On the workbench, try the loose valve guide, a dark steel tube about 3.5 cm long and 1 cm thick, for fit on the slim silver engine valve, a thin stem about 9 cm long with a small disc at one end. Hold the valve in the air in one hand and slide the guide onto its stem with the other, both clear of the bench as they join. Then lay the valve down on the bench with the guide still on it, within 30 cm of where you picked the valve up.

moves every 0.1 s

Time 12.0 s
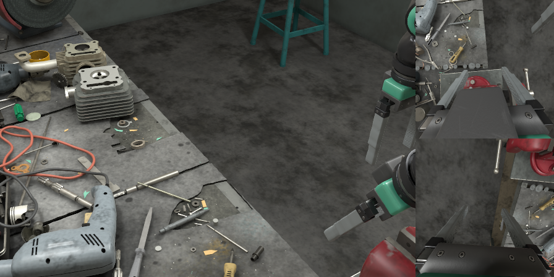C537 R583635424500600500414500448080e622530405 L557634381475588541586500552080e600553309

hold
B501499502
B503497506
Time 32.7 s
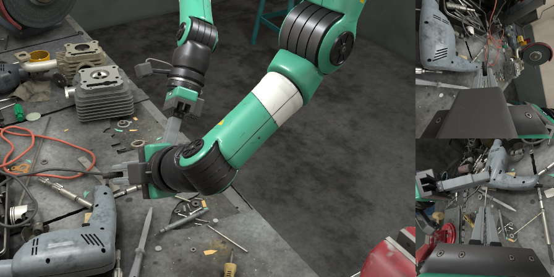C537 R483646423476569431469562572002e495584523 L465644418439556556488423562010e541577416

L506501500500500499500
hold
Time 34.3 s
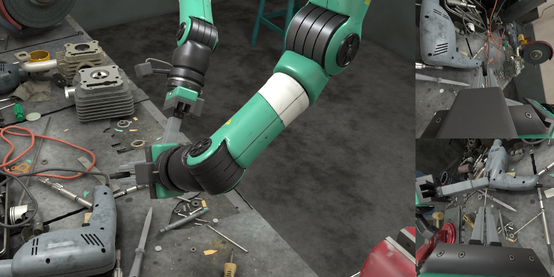C537 R483646423476569431469562572002e495584523 L468644418439556556487423563010e544578417

L515502505
L518502506
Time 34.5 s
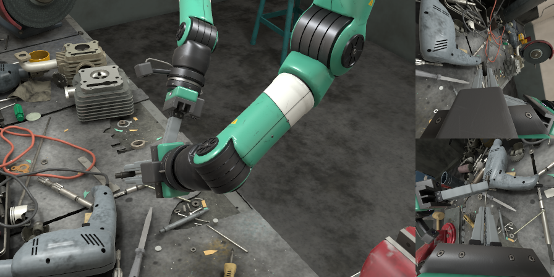C537 R483646423476569431469562572002e495584523 L470644419439556556487423563010e546580419

L520502507
L519502506
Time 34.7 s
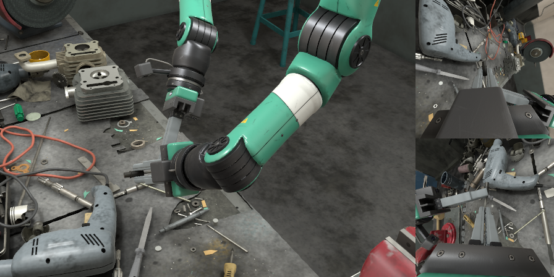C537 R483646423476569431469562572002e495584523 L474645420439556556487423563010e549581421

L514501505
L509501503
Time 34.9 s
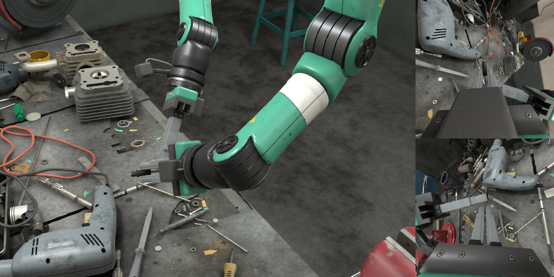C537 R483646423476569431469562572002e495584523 L477645421439556556487423563010e552582423

hold
hold
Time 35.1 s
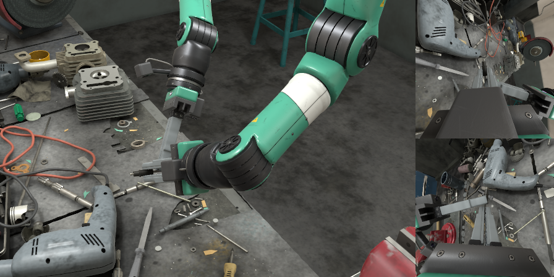C537 R483646423476569431469562572002e495584523 L477645421439556556487423562010e553582423

hold
L500500500500500500516
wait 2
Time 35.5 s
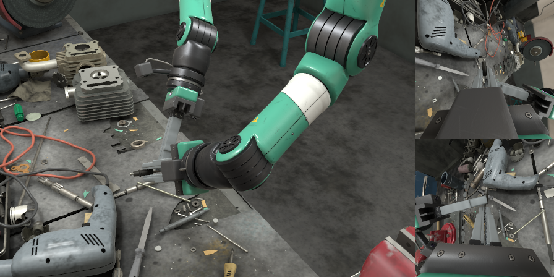C537 R483646423476569431469562572002e495584523 L477645421439556556487423562015e553582423

hold
hold
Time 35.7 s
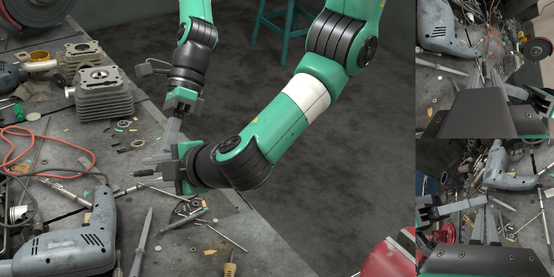C537 R483646423476569431469562573002e495584523 L477645421439556556487423562026e553582423

hold
hold
L501499499
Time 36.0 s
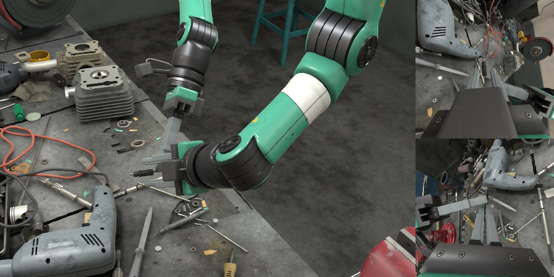C537 R483646423476569431469562572002e495584523 L477645421439556556487423562026e553582423

L503497497
L507493493
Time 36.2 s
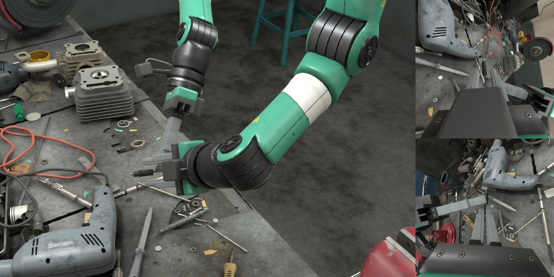C537 R483646423476569431469562572002e495584523 L478644421439556556487423563026e553582424

R500501501 L511488489
R499504505502500501500 L517482484
